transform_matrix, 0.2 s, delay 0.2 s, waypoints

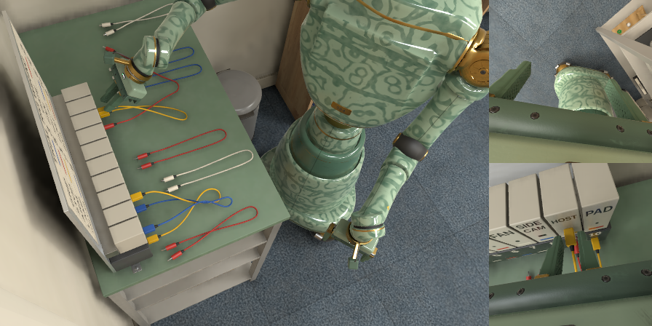R 484 -551 989, 58 -42 -69, -59 -81 0, 22. L 431 198 789, 0 0 -100, 0 -100 0, 110. Base. Camera 934 40 2041, -42 -16 -89, -50 87 8
right matrix: 0.559 -0.589 0.583 0.484 -0.409 -0.808 -0.424 -0.551 0.721 -0.001 -0.693 0.989; gripper: 0.022
left matrix: 1.000 0.000 -0.001 0.431 0.000 -1.000 0.000 0.198 -0.001 0.000 -1.000 0.789; gripper: 0.110
base: 0.000 0.000 0.000

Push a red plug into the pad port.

right matrix: 0.555 -0.585 0.592 0.469 -0.400 -0.811 -0.427 -0.559 0.730 0.000 -0.684 0.996
base: 0.000 0.000 0.001
